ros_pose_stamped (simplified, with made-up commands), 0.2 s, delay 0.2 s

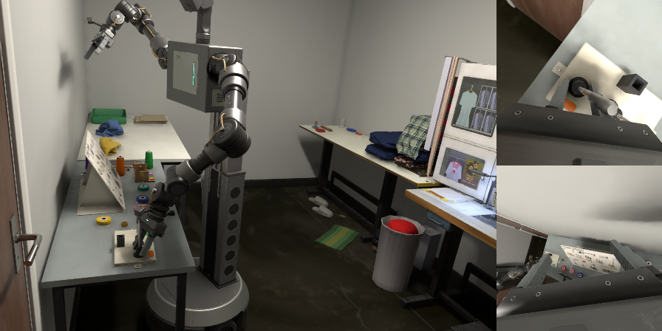R 426 -320 630, 62 29 -73, 12 -95 -28, 110. L 509 401 34, 45 3 -89, 7 -100 0, 38. Base. Camera 976 1501 750, -61 -73 -31, -78 61 9
right_pose: {position: {x: 0.4261, y: -0.3201, z: 0.6300}, orientation: {x: -0.930, y: -0.009, z: -0.333, w: 0.154}}
right_gripper: {position: 0.1100}
left_pose: {position: {x: 0.5093, y: 0.4013, z: 0.0339}, orientation: {x: -0.972, y: -0.033, z: -0.233, w: 0.008}}
left_gripper: {position: 0.0382}
base: {forward: 0.0000, left: 0.0000, turn_left: 0.000}

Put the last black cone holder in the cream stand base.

right_pose: {position: {x: 0.4530, y: -0.3520, z: 0.5593}, orientation: {x: -0.932, y: -0.064, z: -0.321, w: 0.153}}
right_gripper: {position: 0.1050}
left_pose: {position: {x: 0.4580, y: 0.4077, z: 0.1002}, orientation: {x: -0.969, y: -0.058, z: -0.240, w: 0.016}}
base: {forward: 0.0003, left: 0.0000, turn_left: 0.000}
